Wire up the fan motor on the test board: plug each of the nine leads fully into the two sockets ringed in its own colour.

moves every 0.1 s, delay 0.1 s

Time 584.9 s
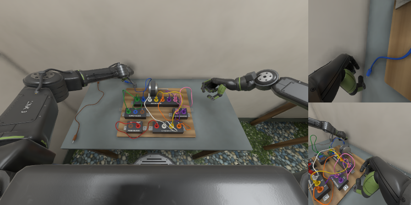C556 R561606335446581476458500591011t517528606i517566608m506544574r490541566l479539560e628551257 L442636395446580527447493415012t517472606i517434608m507456574r490460566l479461560e409562308 E500556

L499509499
hold
hold
L500500498
hold
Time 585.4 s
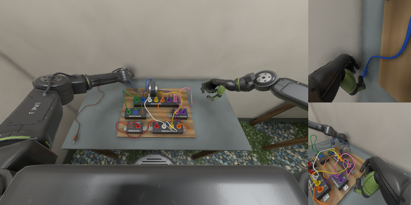C556 R561607335446581475458500591011t517528606i517566608m506544574r490541566l479539560e628551257 L442640395444578529447493416012t517472606i517434608m507456574r490460566l479461560e411566308 E500556

L499500499
L499502499500501500500
L499504499500503500500
L498505500500504500500
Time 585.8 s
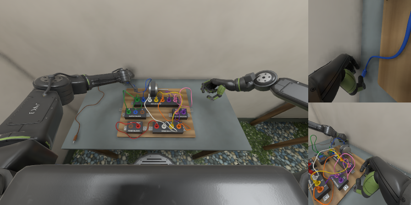C556 R561607335446581475458500591011t517528606i517566608m506544574r490541566l479539560e628551257 L442641395445578529446493416012t517472606i517434608m507456574r490460566l479461560e411566308 E500556

L497504500
L499504499
L500504499
L500504499
